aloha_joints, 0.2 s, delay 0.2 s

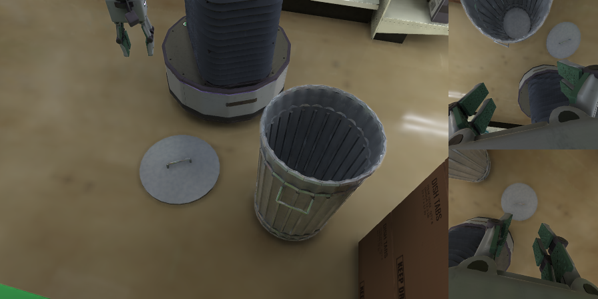R joints 53 76 -55 119 -97 92 -130, 472 -359 687, 1 2 -100, -18 -98 -2, 50. L joints 90 42 -80 113 -87 99 -109, 486 106 792, 0 0 -100, 0 -100 0, 112. Torso joints 81. Camera 1224 -308 1272, -54 14 -83, 23 97 1
[1.562, 0.733, -1.390, 1.966, -1.513, 1.734, -1.905, 1.00, 0.923, 1.331, -0.956, 2.070, -1.700, 1.601, -2.269, 0.45, 0.081]

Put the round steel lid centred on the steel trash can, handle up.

[1.556, 0.772, -1.382, 2.041, -1.501, 1.735, -1.869, 1.00, 0.775, 1.311, -1.038, 2.052, -1.846, 1.399, -1.999, 0.45, 0.081]
